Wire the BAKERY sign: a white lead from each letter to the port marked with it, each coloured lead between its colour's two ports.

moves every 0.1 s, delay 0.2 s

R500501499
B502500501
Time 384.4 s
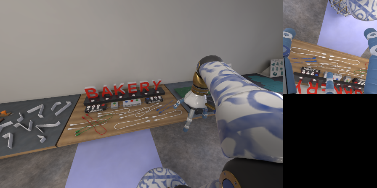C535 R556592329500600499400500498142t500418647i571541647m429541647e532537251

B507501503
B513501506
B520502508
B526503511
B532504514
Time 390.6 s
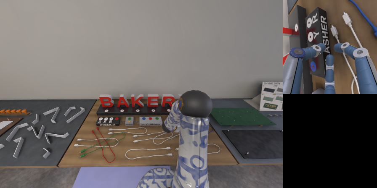C535 R577668371558565549450576457021t500481647i516509646m485509646e542553308

R523514505
R516514503
R509511502
R504507501
R503504501
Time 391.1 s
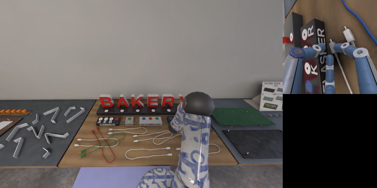C535 R588675373557566549450575457021t500481647i516509646m485509646e548557313

R503503501
R503503500i501501501
Rm499501501
R501502500
Rm499502501
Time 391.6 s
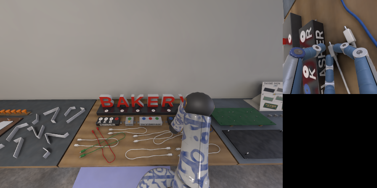C535 R589676374557566549450576457019t500481647i515508646m484508646e550559314

Ri503503502
Rt500503500i499501501m502500500
Rt500505500i497499501m504499500
Rt500505500i496499500
Rt500502500i499500500m502500500
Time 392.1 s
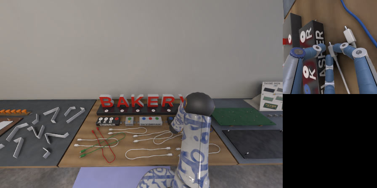C535 R590676374557566549450575457018t500483647i514508646m485508646e550559314

R500502501t500502499i496499498m504499498
Rt500504497i492497496m508497496
Rt500505497i491496495m509496495
Rt500505497i490496495m509496495
hold
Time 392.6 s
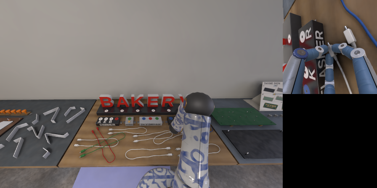C535 R590676374557566549450575457009t500489644i512505646m488506645e550559315

Rt500502500m508497497
hold
hold
R500502500m509498496
Rt500501499
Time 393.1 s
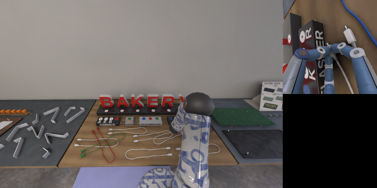C535 R590676374557566549450575457007t500492644i512503645m488504645e550559315

hold
R500499499
R500497499
R500493500
R500488500
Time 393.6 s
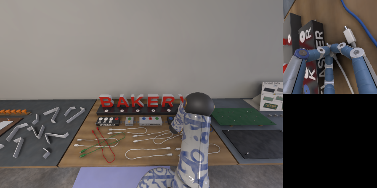C535 R589676374557566549450575457006t500492643i512503645m488504645e550559315

R500482500
R500478500
R500480500
R500485500
R500492500
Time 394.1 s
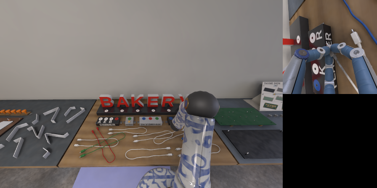C535 R590666374557566549450576457006t500492643i512503645m488504645e547553307

hold
hold
Rm509498496
R500501500500500501500t500502499i488498495m511497495
R499496503498503503500t500507496i482494490m518493490
R498491508496506506500t500509495i479493488m520491488
